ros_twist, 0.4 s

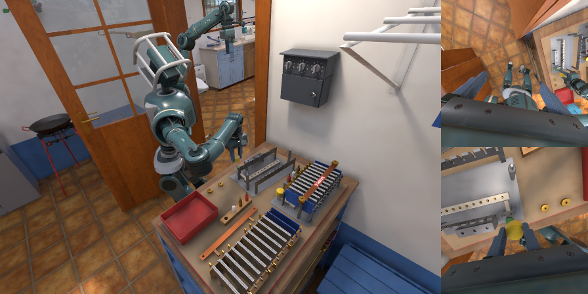R 331 -277 1044, -1 -1 -100, -89 -45 1, 34. L 396 131 1448, 0 0 -100, 0 -100 0, 110. Base. Camera 193 -1086 1683, 7 82 -57, 99 -14 -9

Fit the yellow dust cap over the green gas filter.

right_twist: {linear: {x: 0.022, y: 0.032, z: -0.104}, angular: {x: 0.00, y: 0.00, z: 0.00}}
right_gripper: {position: 0.000}
left_twist: {linear: {x: 0.000, y: 0.000, z: 0.000}, angular: {x: 0.00, y: 0.00, z: 0.00}}
left_gripper: {position: 0.110}
cmd_vel: {linear: {x: 0.000, y: 0.000}, angular: {z: 0.000}}
